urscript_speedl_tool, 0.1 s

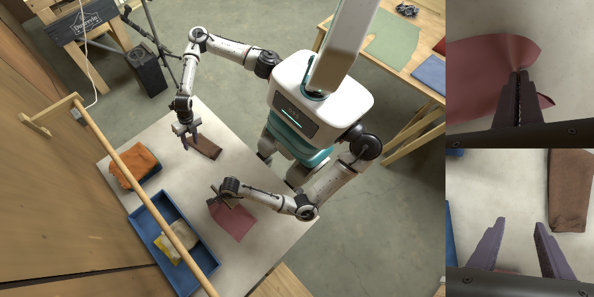R -193 990 483, -3 97 -24, 77 17 62, 45. L -54 1086 231, -20 98 0, -67 -14 73, 3. Base. Camera 1152, -3 91 42, 100 4 0

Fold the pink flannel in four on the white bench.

speedl(in_tool([0.000, 0.000, 0.000, 0.00, 0.00, 0.00]), a=5) # right
rq_move(166) # right
speedl(in_tool([0.013, -0.055, -0.111, -0.44, 0.00, -0.07]), a=5) # left
rq_move(246) # left
set_base([0.000, 0.000, 0.00])
